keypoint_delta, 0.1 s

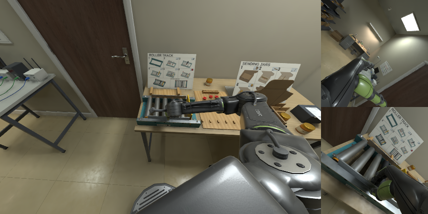R 50 553 424, 1 100 1, 0 -1 100, 3, tips 15 37 124, 24 55 125, 6 55 126, -10 42 56, -22 41 51. L -464 5 97, -30 -3 95, 95 2 30, 96, tips 15 12 123, 21 -106 124, 4 -106 125, -13 -107 122, -28 -104 102. Base. Head -26 47. Camera 626, 0 73 68, 100 0 0

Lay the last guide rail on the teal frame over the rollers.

R500500500500501477500501522t500489500i501513500m500513499r500497503l501497503 L500500499500500501500500501t500500500i500500500m500500500r500500500l500500500 B500500500
